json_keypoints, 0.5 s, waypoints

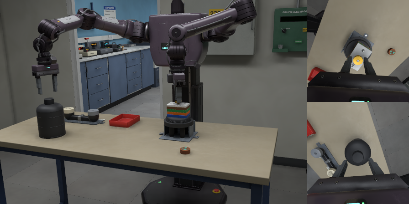R 584 -457 214, 1 0 -100, 94 -34 0, 65. L 424 119 169, 0 0 -100, 89 46 0, 36. Base. Camera 1794 584 501, -90 -38 -23, -38 92 -3
{"right": {"points": [583.5, -457.4, 334.2, 543.9, -442.6, 214.1, 624.3, -471.6, 214.4]}, "left": {"points": [424.5, 119.4, 289.5, 449.1, 132.5, 169.4, 399.4, 106.5, 169.5]}, "base": [0.0, 0.0, 0.000]}

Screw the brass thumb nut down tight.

{"right": {"points": [583.8, -457.1, 334.0, 544.2, -442.3, 213.9, 624.6, -471.3, 214.2]}, "left": {"points": [425.3, 119.9, 288.4, 427.9, 137.4, 168.4, 421.8, 102.8, 168.4]}, "base": [0.0, -0.1, 0.000]}
